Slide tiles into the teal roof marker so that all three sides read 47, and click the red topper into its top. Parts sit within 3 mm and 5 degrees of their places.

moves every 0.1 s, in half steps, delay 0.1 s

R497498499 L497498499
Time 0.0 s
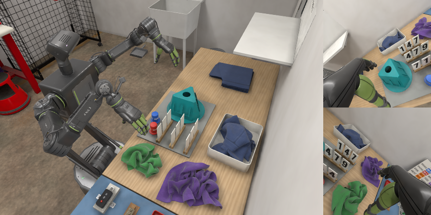C545 R463677405500600500592500460096t515488623i521606624m504606625r487607622l472604602e387670377 L499665507499600500409499541096t515512623i521394624m504394625r487393622l472396602e455658577

B503501500
B512503500
B525507500
B536510500
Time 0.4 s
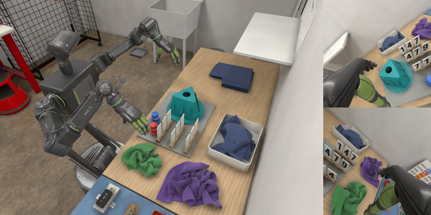C545 R466676405501600500592499460096t515488623i521606624m504606625r487607622l472604602e392670376 L502664507500600500409500541096t515512623i521394624m504394625r487393622l472396602e460658576

B544512500
B549514499
B551514499
B549513500
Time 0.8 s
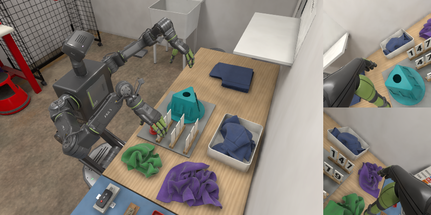C545 R489678401500600500592500460096t515488623i521606624m504606625r487607622l472604602e413670373 L525665503499600500409499541096t515512623i521394624m504394625r487393622l472396602e481658572

B543512500
B534510500
B523507499
B511503500
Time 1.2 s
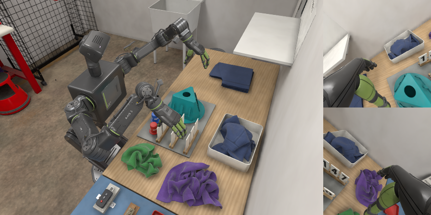C545 R505678399500600500592501460096t515488623i521606624m504606625r487607622l472604602e428670371 L542665501499600500409499541096t515512623i521394624m504394625r487393622l472396602e497658571

hold
hold
hold
hold
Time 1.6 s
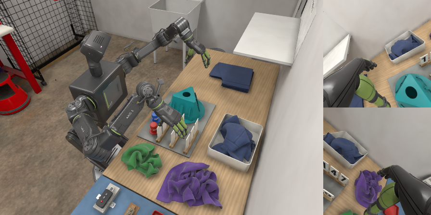C545 R503677399501600500592500460096t515488623i521606624m504606625r487607622l472604602e429670370 L540664501500600500409500541096t515512623i521394624m504394625r487393622l472396602e497658571

hold
hold
hold
hold
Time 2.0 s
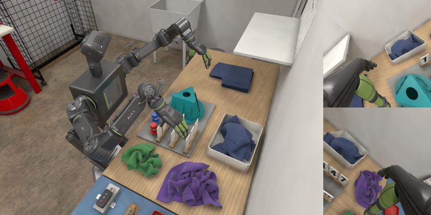C545 R505678399500600500592500460096t515488623i521606624m504606625r487607622l472604602e429670371 L542665501499600500409499541096t515512623i521394624m504394625r487393622l472396602e498658570

R494496501
R497498499
hold
Li501500500r500513502l500503502
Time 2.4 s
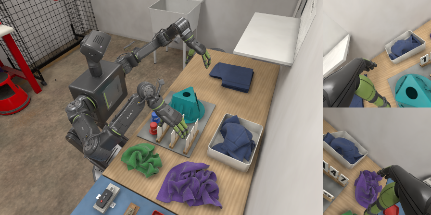C545 R505677399500600500592500460096t515488623i521606624m504606625r487607622l472604602e429670371 L541665501499600500409499541096t515512623i521394624m504394625r487393622l472396602e497658570

Li502500500m501500500r500546492l502524507
Lm502500500r502562468l506556494
Li502500500r503551450l507562465
Lr502523453l505539452
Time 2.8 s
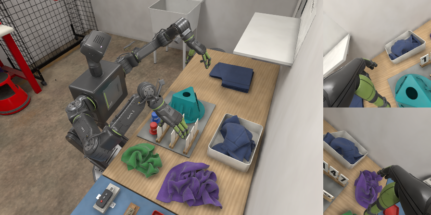C545 R505677399500600500592500460096t515488623i521606624m504606625r487607622l472604602e429670371 L541665501499600500409499541096t515512623i523395624m506394625r490459584l478459586e497658570

Lr501505474l501511465
Ll500498486
Lt500498501i500503501m500502500r500500497l501500495
R493498490 L493498490t500488501i500515501m500512500l501500497
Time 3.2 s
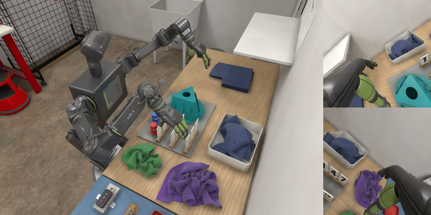C545 R505677399500600500592500460096t515488623i521606624m504606625r487607622l472604602e429670371 L541665501499600500409499541096t515512623i524395624m506394625r490460567l478461562e497658570

R486498478 L486498476502500499500
R477498454 L473498451505502497500t500486501i500511500m500512500
R468498431 L462496430507502496500t500488500i500510500m500512500
R459498415 L455496411507502496500t500487500i500511500m500512500
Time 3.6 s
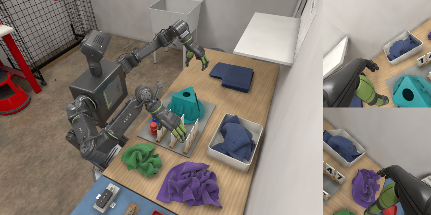C545 R501677390500600500592500460096t515488623i521606624m504606625r487607622l472604602e423672367 L537665492501600503409499542072t515496625i524411626m506409625r490460566l479461560e499656564

R455498406 L451498404507504496500t500488500i500511500m500512500e509468428
R454500404 L450510405509504495500t500489500i500511500m500512500
R455498406 L452524410509502495500t500490500i500512500m500512500
R456498408 L459550424508502494500t500491500i500512500m500512500
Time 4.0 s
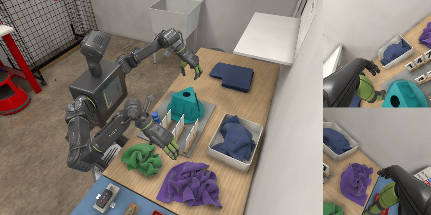C545 R492678370500600501592500460096t515488623i521606624m504606625r487607622l472604602e411675361 L527667472504599510410499543043t515482625i524426626m506424625r490460566l479461560e501650548

R458498409e453504486 L469572439508504494500t500491500i500506500m500505500
R459498415e456502489 L477586454507504496500t500497500i500504500m500505500
R462496421e462502492 L482594464507502496500t500496500
R468496438 L484598472507502496500t500495499i500504499m500504499r500500499
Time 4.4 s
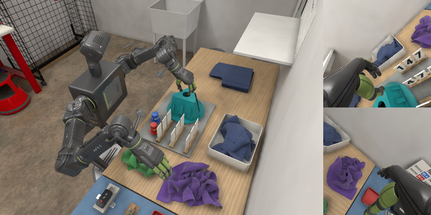C545 R483678350500600501592500460096t515488623i521606624m504606625r487607622l472604602e401676358 L522685461508598516411500545028t515476625i524433626m506432625r490460566l479461560e504655539

R478496457 L484598472506504495500t500499500i500500499m501501500
R489496479 L486594473506504495500t500499500i500499500e510532466
L486588473507502496500
L488568481505502497500
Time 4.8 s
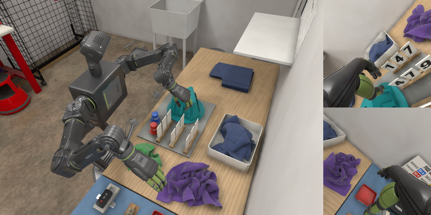C545 R481678344500600501592500460096t515488623i521606624m504606625r487607622l472604602e399676358 L519706455511597521412500547025t515473624i524433625m507433625r490460566l479461560e507662532

L489548488
L495526494501500497500
hold
L499498503500500500500
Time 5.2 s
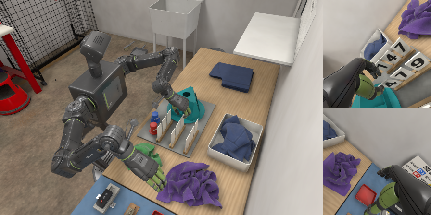C545 R481678344500600500592500460096t515488623i521606624m504606625r487607622l472604602e399676358 L517713452513596523412500548025t515473624i524433626m507433625r490460566l479461560e507665528

hold
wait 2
R497496504
R498494505 L498496505
hold
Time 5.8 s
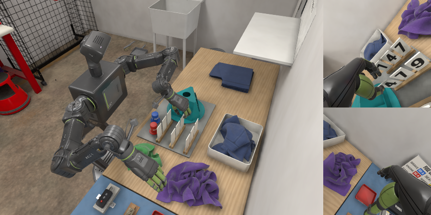C545 R480677344500600500592500460096t515488623i521606624m504606625r487607622l472604602e399676358 L517713452512597523412500548025t515473624i524433626m507433625r490460566l479461560e507665529

R498496505 L498496505
hold
hold
L499508503
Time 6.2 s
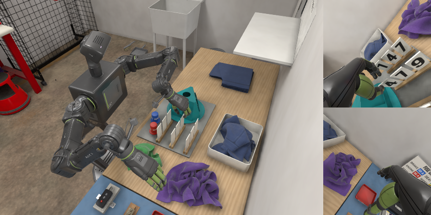C545 R480677344500600500592500460096t515488623i521606624m504606625r487607622l472604602e399676358 L517713453512597523412500548025t515473624i524433626m507433625r490460566l479461560e507665529

L502518504500502500500
L503528505
L504532507500502500500t500495500i500506500m500505500
L503528505500502500500
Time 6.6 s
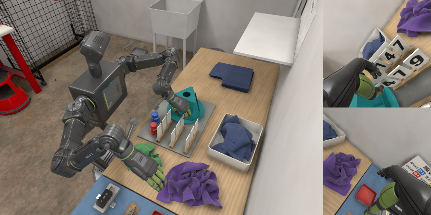C545 R480677344500600500592500460096t515488623i521606624m504606625r487607622l472604602e399676358 L518718453512597523413500549024t515472624i524434626m507434625r490460566l479461560e508668530

L502522504t500495500i500506500m500506500
L500512504500502500500t500495500i500506500m500506500
Lt500496500i500506500m500506500
Lt500496500i500506500m500506500
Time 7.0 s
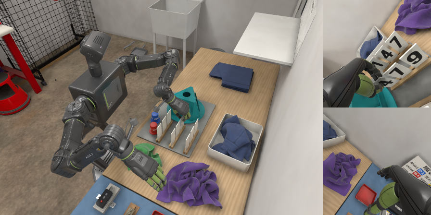C545 R480677344500600500592500460096t515488623i521606624m504606625r487607622l472604602e399676358 L518721454513597523413499550008t515465625i524443626m507443626r490460566l479461560e509670530

Lt500495500i500507500m500506500
Lt500495500m500506500
Lt500495500
L499494503t501489496i498507497m499505497l500500499
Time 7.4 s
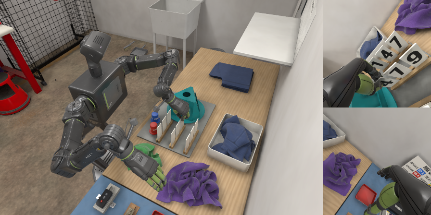C545 R480677344500600500592500460096t515488623i521606624m504606625r487607622l472604602e399676358 L518721454513597523413500550001t515463625i524447626m507447626r490460566l479461560e508670530

L499482503t503471486i495516493m498513492r500499498l500500498
L499466503499502498500t506457473i493523488m497520486r500500497l501500497
L501448506500512500500t507456470i494525486m498521485r500500497e496472518
L502434513503526501500t508456471i495527485m499522485r500500497l501499497e495468534
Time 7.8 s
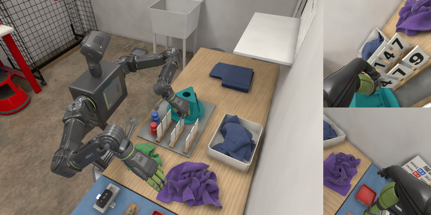C545 R480677344500600500592500460096t515488623i521606624m504606625r487607622l472604602e399676358 L519715454514596522415500553000t515460624i523448626m506448625r490460563l479461557e508667532

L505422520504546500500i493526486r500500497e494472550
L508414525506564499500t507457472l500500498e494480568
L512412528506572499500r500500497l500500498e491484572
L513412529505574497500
